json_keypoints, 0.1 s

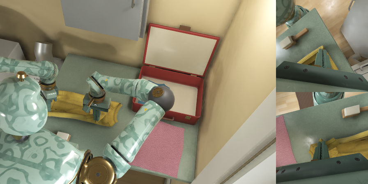R 393 -107 86, -22 -2 -97, -6 100 0, 2. L 395 142 39, -39 0 -92, 63 73 -27, 2. Base. Camera -136 -354 1114, 57 8 -81, 25 -96 8
{"right": {"points": [419.4, -105.6, 203.1, 393.4, -118.2, 86.1, 392.0, -96.6, 86.1]}, "left": {"points": [441.9, 141.4, 149.5, 401.7, 149.5, 36.2, 387.9, 133.5, 42.1]}, "base": [0.0, 0.0, 0.000]}

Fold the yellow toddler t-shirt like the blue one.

{"right": {"points": [432.1, -105.1, 197.7, 402.6, -116.8, 81.5, 401.6, -96.8, 81.5]}, "left": {"points": [450.4, 141.7, 146.4, 404.9, 149.5, 35.1, 391.3, 133.5, 41.7]}}
